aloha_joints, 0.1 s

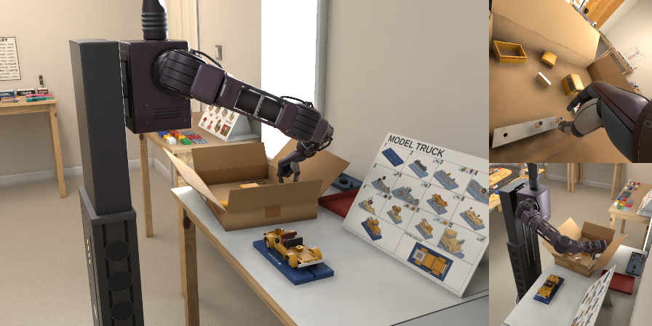R joints 65 16 -89 64 109 -71 -90, 456 26 78, 0 0 -100, -63 78 0, 12, tips 12 22 105, 13 57 106, 5 37 62, -8 34 55, -18 33 50. Torso joints 748. Base. Camera -273 -1261 575, 39 88 -28, 91 -41 -1
[1.140, 0.273, -1.547, 1.123, 1.903, -1.239, -1.565, 0.15, 0.012, 0.022, 0.105, 0.013, 0.057, 0.106, 0.005, 0.037, 0.062, -0.008, 0.034, 0.055, -0.018, 0.033, 0.050, 0.748, 0.000, 0.000, 0.000]

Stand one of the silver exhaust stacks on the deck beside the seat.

[1.134, 0.269, -1.547, 1.111, 1.901, -1.237, -1.573, 0.15, 0.012, 0.022, 0.105, 0.012, 0.057, 0.106, 0.005, 0.037, 0.062, -0.008, 0.034, 0.055, -0.018, 0.033, 0.050, 0.748, 0.000, 0.000, 0.000]
